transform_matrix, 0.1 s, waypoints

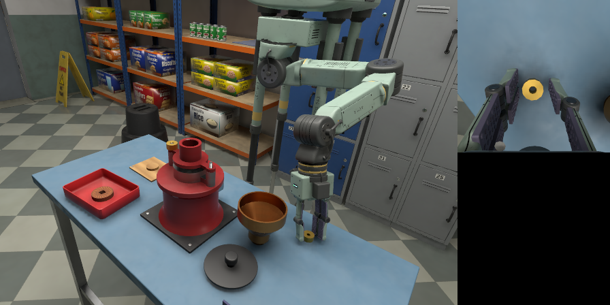R 632 371 26, 17 22 -96, 83 -56 2, 39. Camera 1177 531 512, -70 -54 -47, -63 78 5
matrix: 0.535 0.828 0.168 0.632 0.799 -0.560 0.219 0.371 0.276 0.017 -0.961 0.026; gripper: 0.039

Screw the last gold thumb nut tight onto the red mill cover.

matrix: 0.501 0.862 0.081 0.631 0.855 -0.507 0.108 0.370 0.134 0.015 -0.991 0.024
